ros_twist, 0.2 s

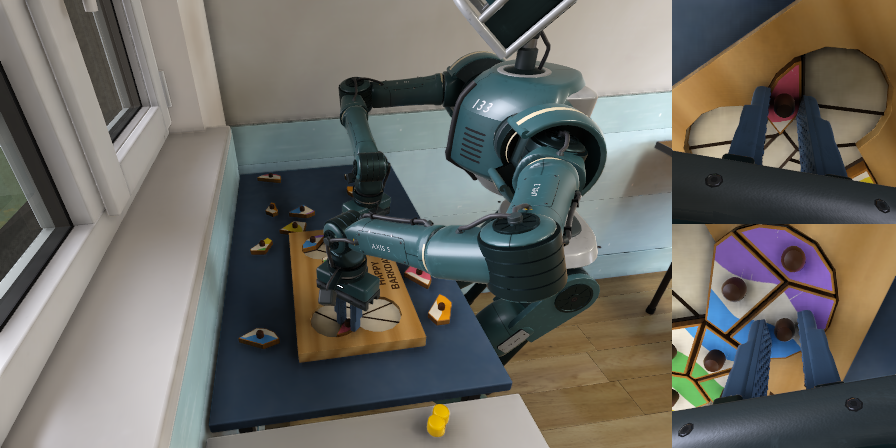R 354 33 47, 7 -9 -99, -80 -60 0, 22. L 396 297 46, 0 0 -100, 80 -60 0, 22. Base. Camera 397 887 656, 2 -84 -55, -100 0 -4

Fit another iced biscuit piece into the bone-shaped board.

right_twist: {linear: {x: 0.000, y: 0.000, z: -0.005}, angular: {x: 0.00, y: 0.00, z: 0.00}}
right_gripper: {position: 0.029}
left_twist: {linear: {x: 0.003, y: 0.000, z: -0.001}, angular: {x: 0.00, y: 0.00, z: 0.00}}
left_gripper: {position: 0.029}
cmd_vel: {linear: {x: 0.000, y: 0.000}, angular: {z: 0.00}}
